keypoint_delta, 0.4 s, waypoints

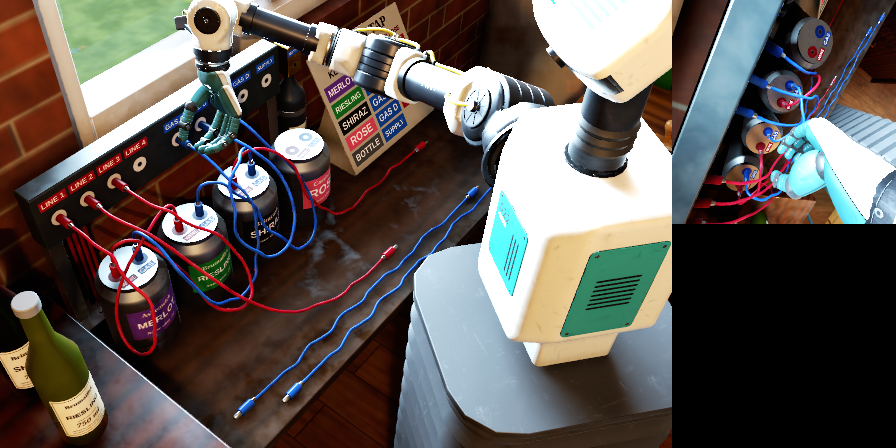R -249 834 1013, -52 62 -59, 59 76 28, 26, tips 15 26 124, 21 68 125, 4 67 125, -12 68 121, -28 70 109. Base. Camera 1187, 1 72 69, 100 -1 0

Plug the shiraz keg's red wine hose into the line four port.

R500500499497498500503504502i500500500m500500500r500501500l500499500 B454465515
